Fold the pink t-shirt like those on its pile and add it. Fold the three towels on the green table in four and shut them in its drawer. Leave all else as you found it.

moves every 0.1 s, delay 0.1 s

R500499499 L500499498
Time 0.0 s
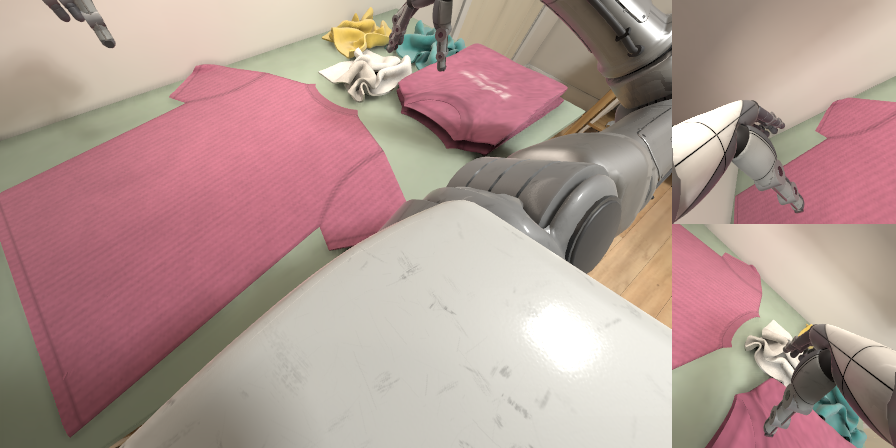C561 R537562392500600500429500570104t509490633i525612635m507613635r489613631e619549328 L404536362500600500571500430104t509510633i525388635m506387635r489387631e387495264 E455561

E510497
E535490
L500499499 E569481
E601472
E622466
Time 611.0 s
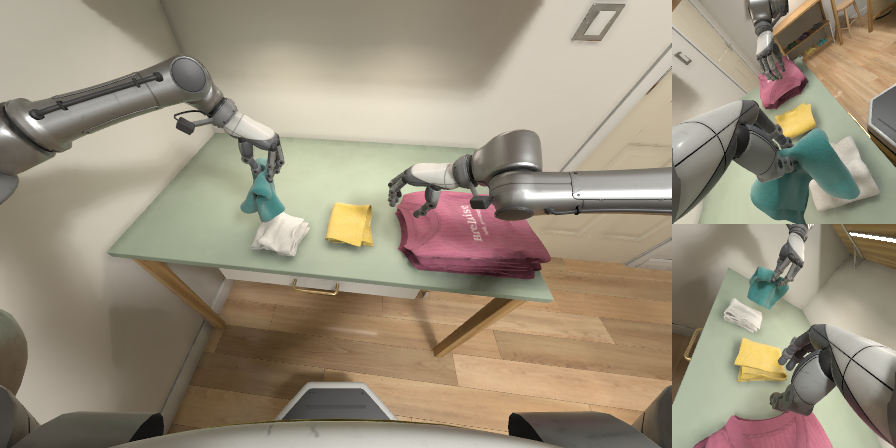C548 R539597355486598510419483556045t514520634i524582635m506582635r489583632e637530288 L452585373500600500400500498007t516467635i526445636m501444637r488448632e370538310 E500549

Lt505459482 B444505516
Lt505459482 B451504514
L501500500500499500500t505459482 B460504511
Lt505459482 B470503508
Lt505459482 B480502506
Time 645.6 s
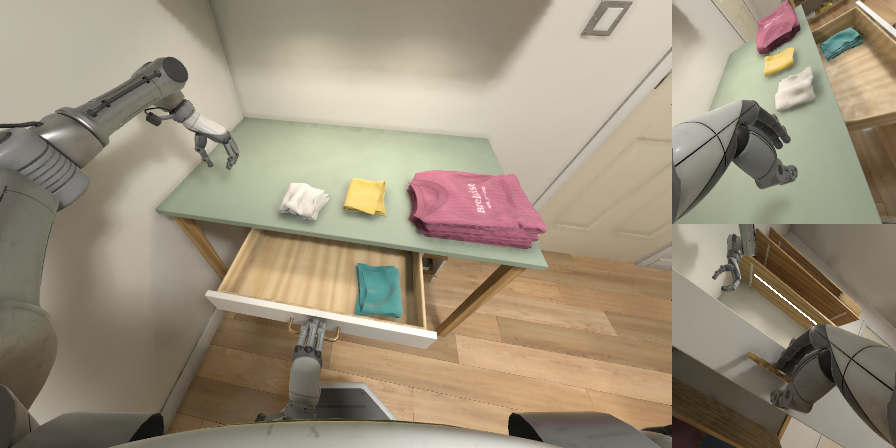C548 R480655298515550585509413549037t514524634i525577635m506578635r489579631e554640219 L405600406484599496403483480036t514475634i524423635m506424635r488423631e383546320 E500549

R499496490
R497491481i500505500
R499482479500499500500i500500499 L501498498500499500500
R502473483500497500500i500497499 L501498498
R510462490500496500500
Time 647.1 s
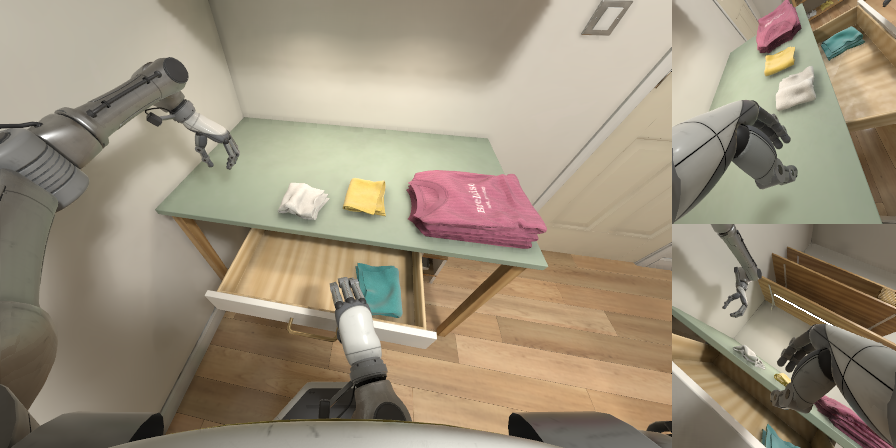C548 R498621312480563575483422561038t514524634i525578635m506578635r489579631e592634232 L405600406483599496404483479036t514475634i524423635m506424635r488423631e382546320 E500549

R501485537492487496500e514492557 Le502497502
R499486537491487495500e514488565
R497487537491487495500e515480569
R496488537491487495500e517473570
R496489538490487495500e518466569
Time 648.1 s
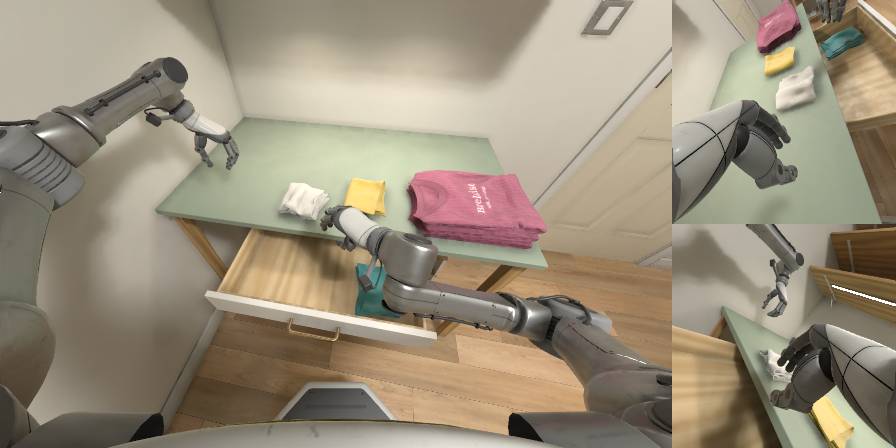C549 R493612347467586539442449564038t514524634i525578635m506578635r489579631e606609290 L405600406483599496404483479036t514475634i524423635m506424635r488423631e382545319 E500549

R479495537492490490500
R475495537492490490500
R473496537492489490500
R471496536491489490500
R470496537492490490500
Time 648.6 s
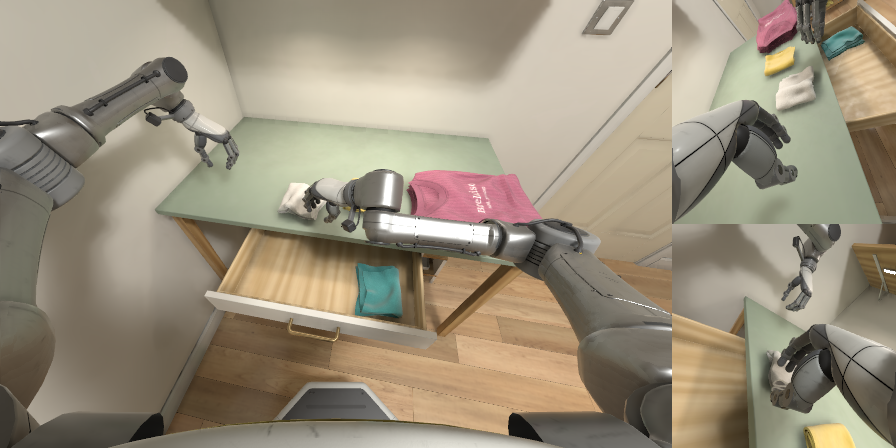C549 R481611367480596517421474556038t514524634i525578635m506578635r489579631e593578321 L405600406483599496404483479036t514475634i524423635m506424635r488423631e381545319 E500549

R470496538492490490500
R471497538493491490500
R471500539494492489500
R471505539494492488500
R473508536495493488500
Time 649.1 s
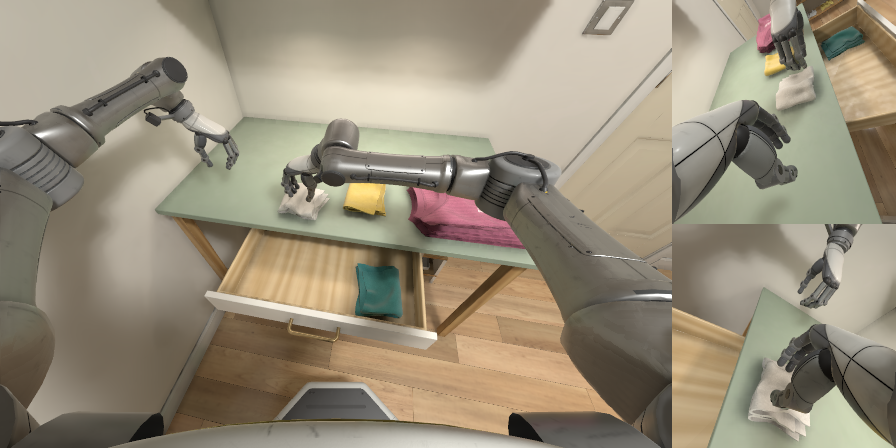C549 R466612386498600501410497543038t514524634i525578635m506578635r489579631e565557335 L405600406483599496404483479036t514475634i524423635m506424635r488423631e381545319 E500549

R476509531497494490500
R482508523498496492500
R488505516499497494500
R495501508500499497500
hold
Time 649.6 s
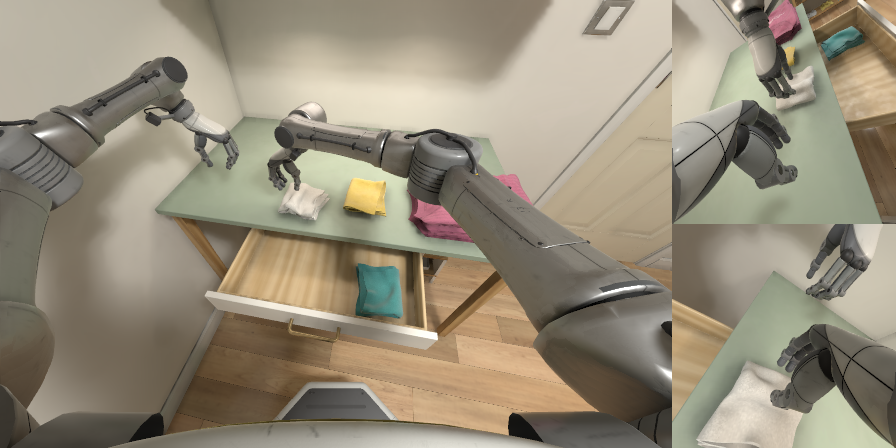C549 R457616399513599495407514533038t514524634i525578635m506578635r489579631e538554335 L405600406483599496404483479036t514475634i524423635m506424635r488423631e382545319 E500549

R502499499
hold
hold
hold
R501498498
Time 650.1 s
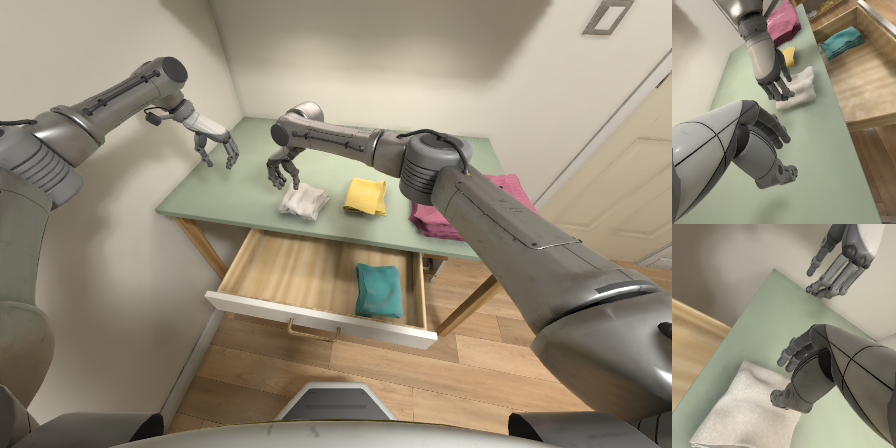C549 R456617399513599495407514534038t514524634i525578635m506578635r489579631e538554335 L405600406483599496404483479036t514475634i524423635m506424635r488423631e382545319 E500549

R501498497
hold
hold
hold
R498502500
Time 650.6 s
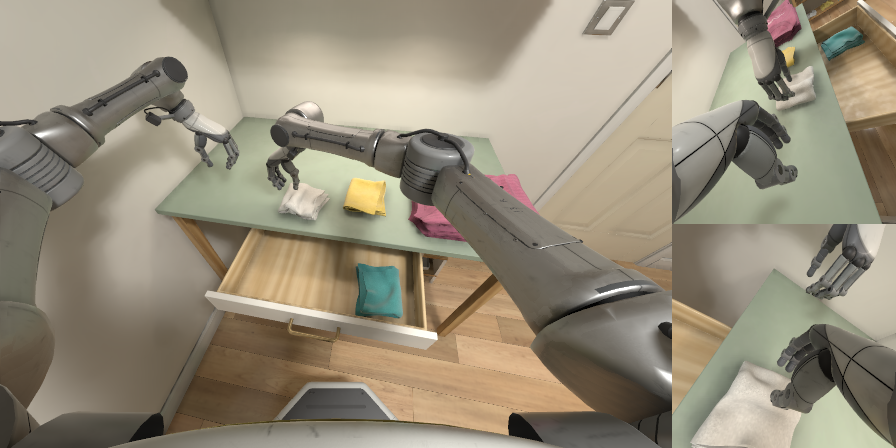C549 R456616399513599495407514534038t514524634i525578635m506578635r489579631e538554335 L405600406483599496404483479036t514475634i524423635m506424635r488423631e382545319 E500549

R495505501
R492509501
R492512501
R495516500
R498517500
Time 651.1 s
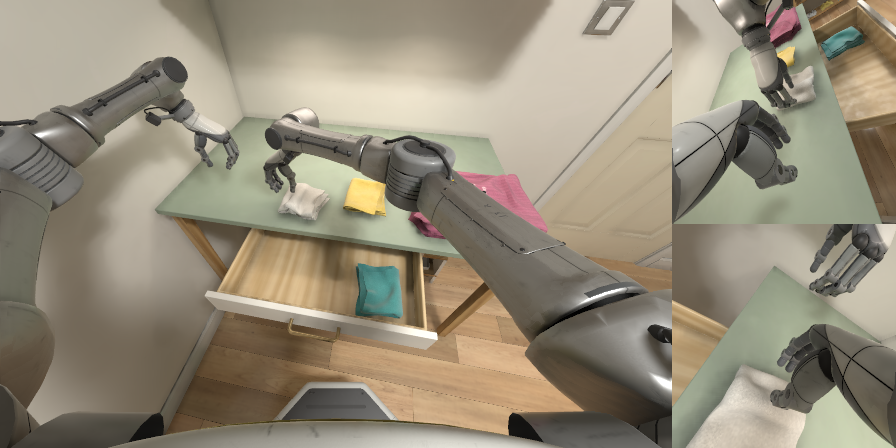C549 R453622400513599495407514534038t514524634i525578635m506578635r489579631e530557332 L405600406483599496404483479036t514475634i524423635m506424635r488423631e382545319 E500549

R500517499
R501515498
R501512498
R501508498
R501504497
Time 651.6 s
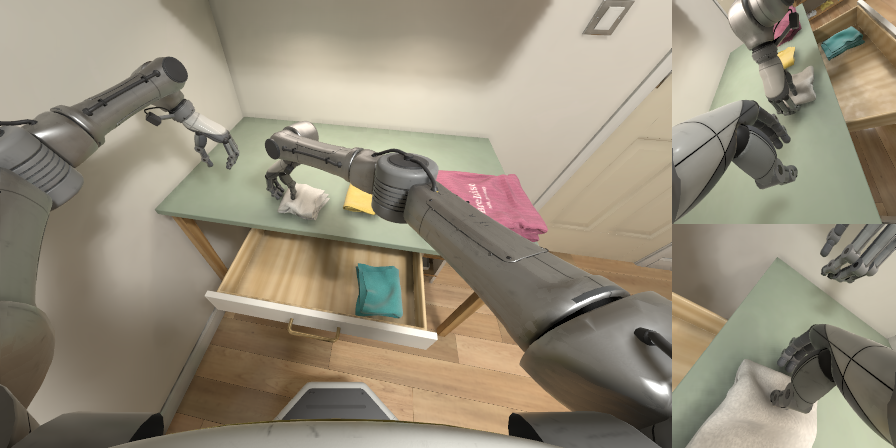C549 R452630401513599495407514534038t514523634i525578635m506578635r489579631e524561330 L405600406483599496404483479036t514475634i524423635m506424635r488423631e382545319 E500549

hold
hold
hold
R503500497t500502500m500498500r500498500
R504500497t501505500i500496500m500495500r500495500
R505500497
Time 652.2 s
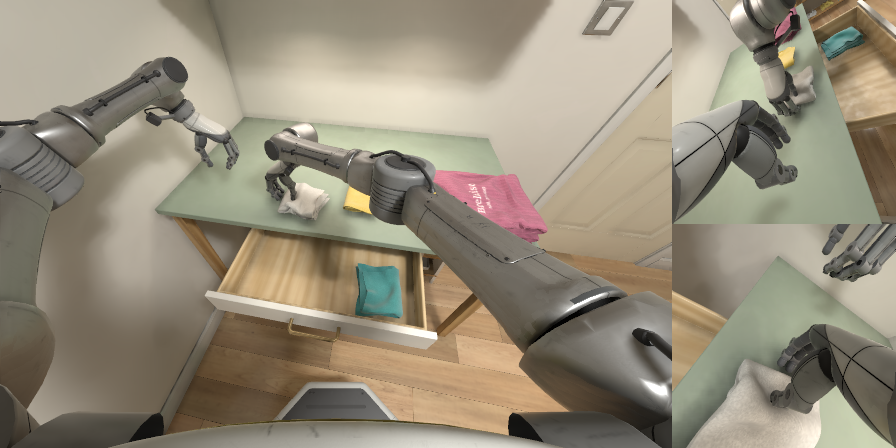C549 R452630401514599495407514534037t514524634i525578635m506577635r489578631e525561330 L405600406483599496404483479036t514475634i524423635m506424635r488423631e382545319 E500549

R505500496m500495500r499495500
R504501496t501504500i500496500m500495500r499495500
R504501497t501504500m500495500r500495500
R504501497i500496500m500495500r500495500
R504501496t501504500i499496500m500495500r500495500
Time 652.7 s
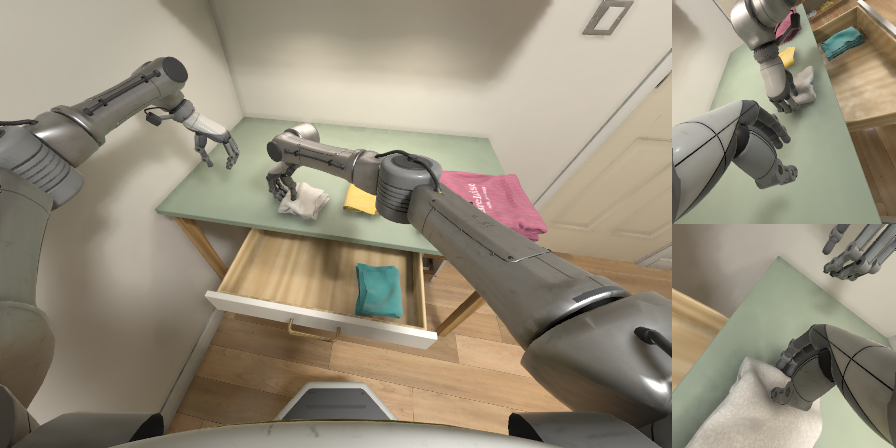C549 R453630401514599495407514534026t515528634i525572635m506570635r488570631e527561331 L405600406483599496404483479036t514475634i524423635m506424635r488423631e382545319 E500549

R505501496t501505500i500496500m500495500r500495500
R505501497i500496500m500495500r500495500
R505501497t501505500i500496500m500494500r500495500
R505501496t501505500i500496500m500494499r500495500e501499501
Rt501505500i500495500m500493499r500495500
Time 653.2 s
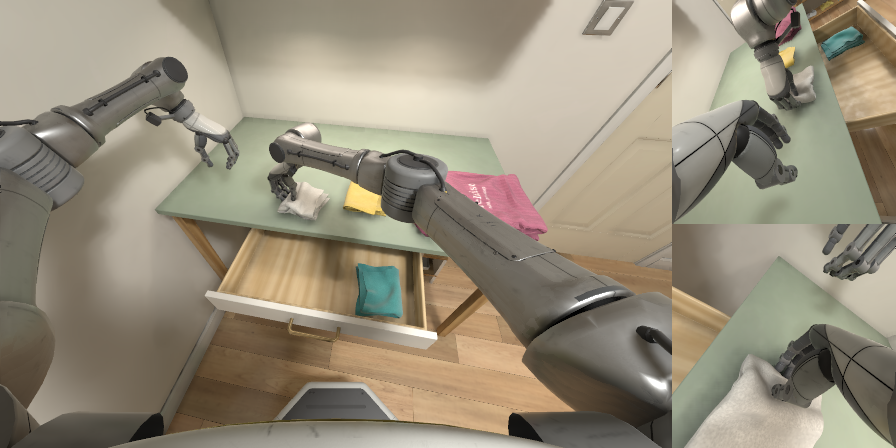C549 R454630400513599495407514534015t516533634i525567635m507563636r489562631e531561332 L405600406483599496404483479036t514475634i524423635m506424635r488423631e382545319 E500549

R505501497t501506500i500495500m500493499r500495500
R505502497t501506500i499494500m500493499r500495500
R505502497t501507500i499493500m500493499r500494500
Rt501503499i499492499m500497498r500494500
Ri500491499
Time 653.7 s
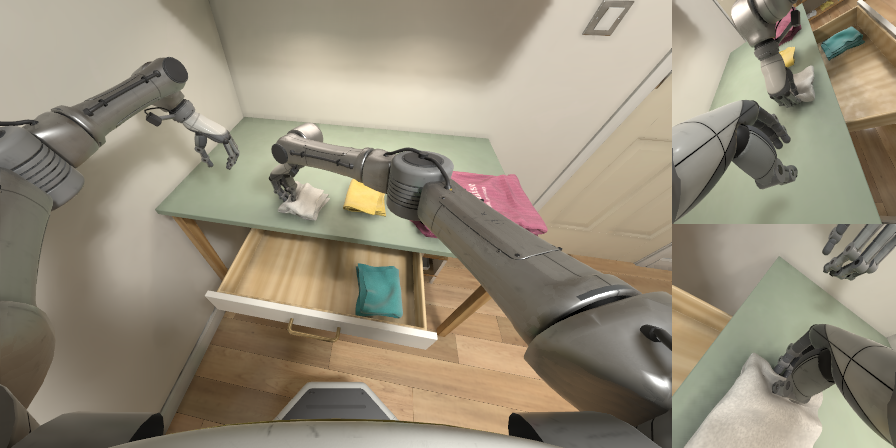C549 R455630400513599495407514534008t516536636i525562637m507559638r488555632e533561333 L405600406483599496404483479036t514475634i524423635m506424635r488423631e382545319 E500549

Rt501505499m499495498r500497499
Rt502519495i498489496m499491497
Rt504532488i496484492m499488495
Rt505541481i494479489m499485492
Rt505540481
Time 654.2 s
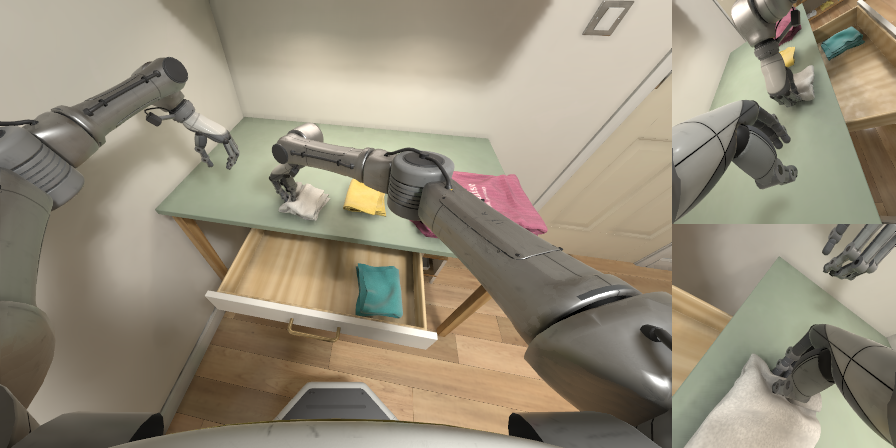C549 R455630400513599495407514534005t516537635i526558636m507559637r488553632e533561333 L405600406483599496404483479036t514475634i524423635m506424635r488423631e382545319 E500549

Rt505539482
Rt505539482
R503501497t505539482i492481491
R502498497t505539482m497484492
R501495497t505539482
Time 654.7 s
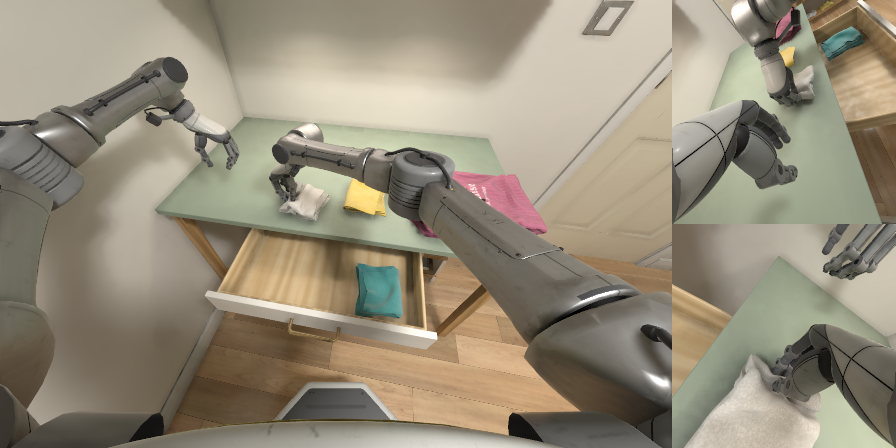C549 R456630400513599495407514534003t517539635i528557636m509560637r488553632e533561333 L405600406483599496404483479036t514475634i524423635m506424635r488423631e382545319 E500549

R500489497t505538481i493479490
R500484497t505538481
R500481497t505538482
R501479497t505538482
R502479496t505538482
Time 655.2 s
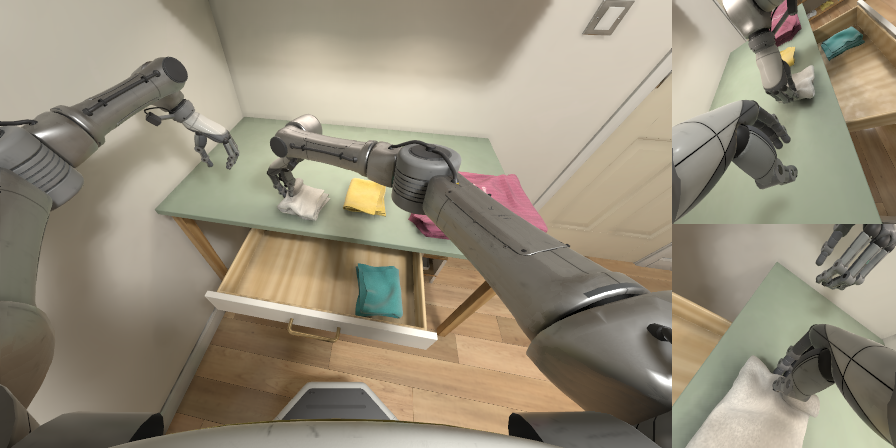C549 R455622399513599495407514534003t517539635i524559636m506559637r488552631e535557334 L405600406483599496404483479036t514475634i524423635m506424635r488423631e382545319 E500549

R504479496t505538481
R505481496t505538481
R505484496t505538481
R505488496t505538482
R503491496t505538482
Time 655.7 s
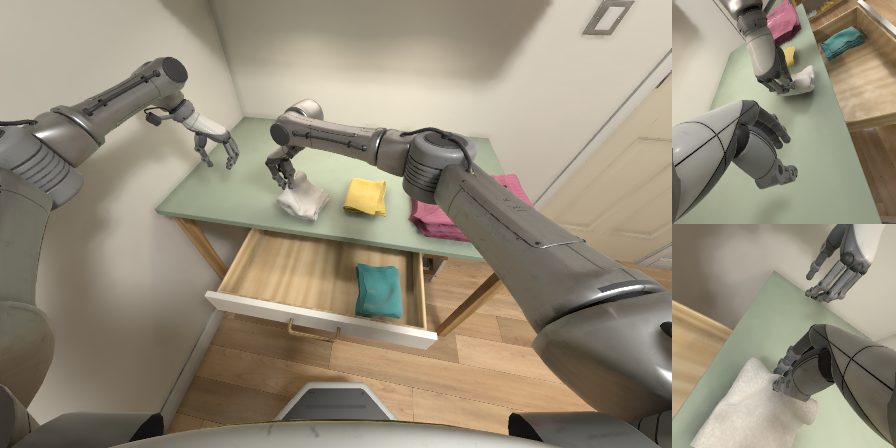C549 R456614398513599495407514534003t517539635i524559636m506559637r488551631e540553335 L405600406483599496404483479036t514475634i524423635m506424635r488423631e382545319 E500549

R502494498t505538481
R502497499t505538481
Rt505538481
Rt505538481
Rt505538481
Rt505538481
R502496498t505538481
R504494497t505538481
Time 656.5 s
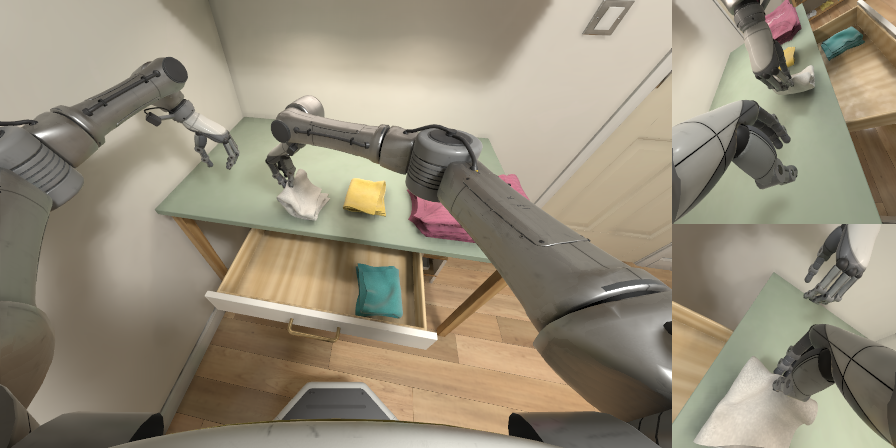C549 R457613398513599495407514534003t517539635i524559636m506559637r488551631e541552335 L405600406483599496404483479036t514475634i524423635m506424635r488423631e382545319 E500549

R506491497t505538481e503493501
R508489496t505538481
R509487496t505538481
R509487496t505538481
R510488496t505538481
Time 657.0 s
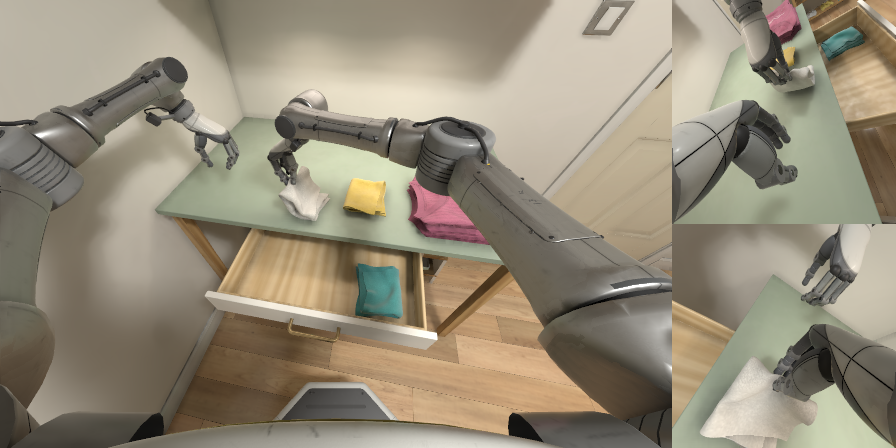C549 R460608397513599495407514534003t517539635i524559636m506559637r488551631e546549336 L405600406483599496404483479036t514475634i524423635m506424635r488423631e382545319 E500549

R511488496t505538481
R511488496t505538481
R511488497t505538481
R510490496t505538481
R510491496t505538481
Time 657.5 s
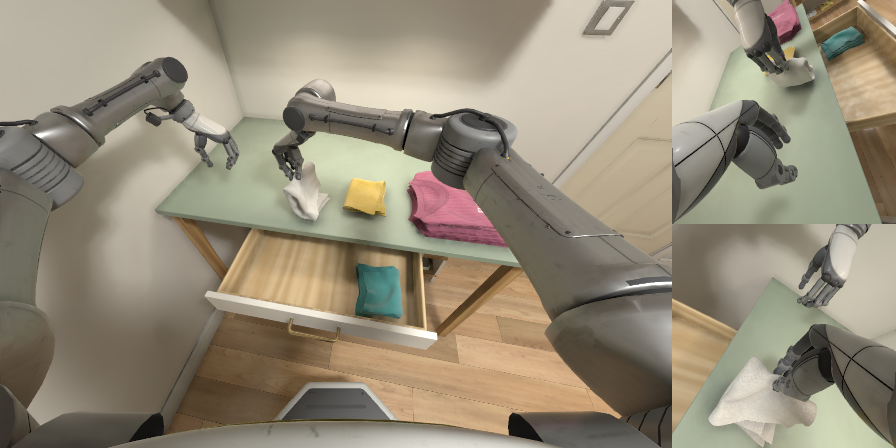C549 R465602395513599496407514534003t517539635i524559636m506559637r488551631e553546337 L405600406483599496404483479036t514475634i524423635m506424635r488423631e382545319 E500549

R508494497t505538481
R506495498t505538481
Rt505538481
Rt505538481
R501499498t505538481
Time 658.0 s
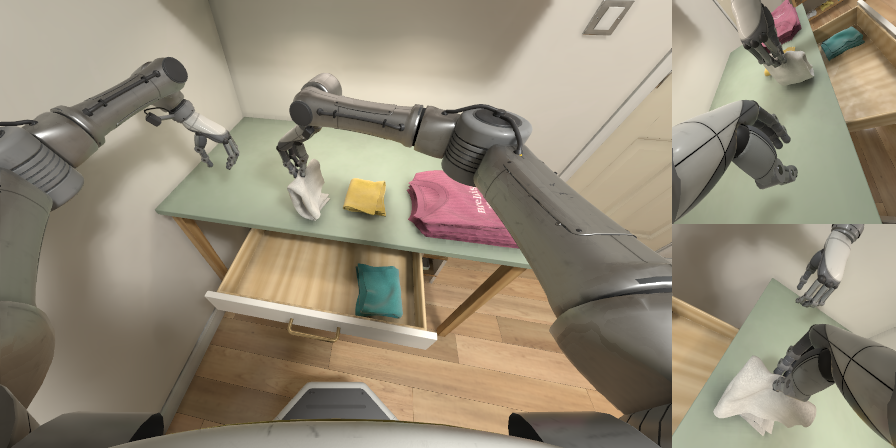C549 R468600395513599495407514534003t517539635i524559636m506559637r488551631e555545337 L405600406483599496404483479036t514475634i524423635m506424635r488423631e382545319 E500549

Rt505538481
Rt505538481
Rt505538481
Rt505538481
Rt505538481
